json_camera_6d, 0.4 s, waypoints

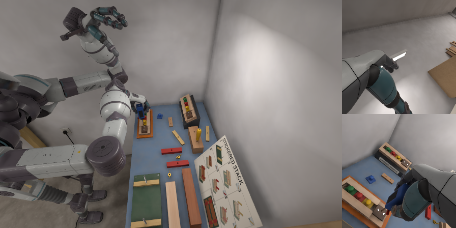R -210 -23 1074, 0 71 70, 97 -17 16, 36, tips 22 28 153, 34 84 155, 9 85 155. L -201 -278 583, 76 65 10, -41 35 84, 119, tips 21 14 152, 30 -130 154, 6 -130 154. Base. Camera 962, -1 -71 -70
{"right": {"position": [-0.210, -0.023, 1.074], "rotation": [-0.235, -0.679, 0.695, 0.972, -0.168, 0.165], "gripper": 0.036, "thumb": [0.022, 0.028, 0.153], "index": [0.034, 0.084, 0.155], "middle": [0.009, 0.085, 0.155]}, "left": {"position": [-0.201, -0.278, 0.583], "rotation": [-0.512, 0.680, -0.525, -0.407, 0.347, 0.845], "gripper": 0.119, "thumb": [0.021, 0.014, 0.152], "index": [0.030, -0.130, 0.154], "middle": [0.006, -0.130, 0.154]}, "base": [0.000, 0.000, 0.000]}

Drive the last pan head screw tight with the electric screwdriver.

{"right": {"position": [-0.207, -0.012, 1.062], "rotation": [-0.089, -0.691, 0.717, 0.996, -0.063, 0.063], "gripper": 0.021, "thumb": [0.023, 0.053, 0.146], "index": [0.033, 0.071, 0.152], "middle": [0.008, 0.075, 0.151]}, "left": {"position": [-0.202, -0.278, 0.582], "rotation": [-0.511, 0.680, -0.525, -0.406, 0.347, 0.845], "gripper": 0.119, "thumb": [0.021, 0.013, 0.152], "index": [0.030, -0.130, 0.154], "middle": [0.006, -0.130, 0.154]}, "base": [0.000, 0.000, 0.000]}
